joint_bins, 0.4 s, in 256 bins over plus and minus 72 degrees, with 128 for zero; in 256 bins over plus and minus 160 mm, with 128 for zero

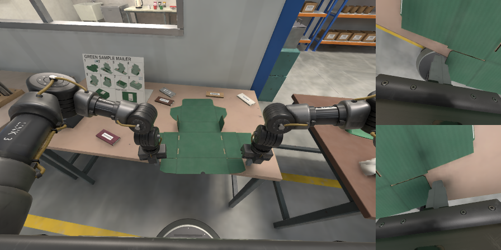R joints 90 41 -115 119 -68 -11 -10, 427 -281 15, -1 0 -100, -9 -100 0, 0. L joints 89 21 -113 116 -70 -10 10, 421 153 14, 0 0 -100, 12 -99 -1, 0. Torso joints 715. Base. Head 1 48. Camera 129 1 609, 67 1 -74, 2 -100 0

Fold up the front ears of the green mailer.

127 125 129 127 128 128 131 1 127 125 129 126 128 128 129 1 128 128 128 128 128 128
